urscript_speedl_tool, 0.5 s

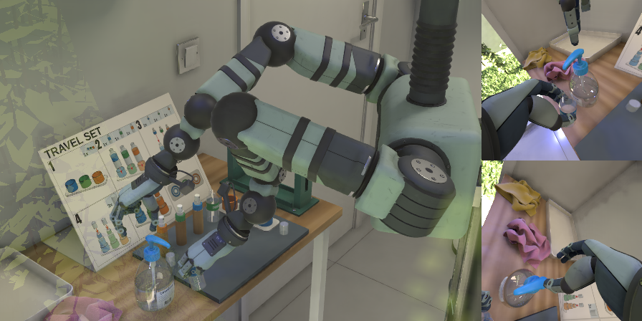R -206 757 1111, 0 100 -1, -98 0 -20, 45, tips 13 11 105, 20 68 105, 5 68 105, -9 34 55. L -96 844 1103, -27 87 42, 75 -9 66, 25, tips 13 -21 104, 20 -59 105, 5 -59 104, -8 -35 47. Base. Camera 953, 0 48 88, 100 0 0

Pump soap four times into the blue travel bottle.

speedl(in_tool([0.000, 0.000, 0.000, 0.00, 0.00, 0.00]), a=5) # right
rq_move(114) # right
set_thumb([0.000, 0.000, 0.000]) # right
set_index([0.000, 0.000, 0.000]) # right
set_middle([0.000, 0.000, 0.000]) # right
set_ring([0.000, 0.000, 0.000]) # right
speedl(in_tool([0.002, -0.037, 0.005, 0.05, -0.13, -0.18]), a=5) # left
rq_move(222) # left
set_thumb([0.000, 0.000, 0.000]) # left
set_index([0.000, 0.000, 0.000]) # left
set_middle([0.000, 0.000, 0.000]) # left
set_ring([0.000, 0.000, 0.000]) # left
set_base([0.000, 0.000, 0.000])
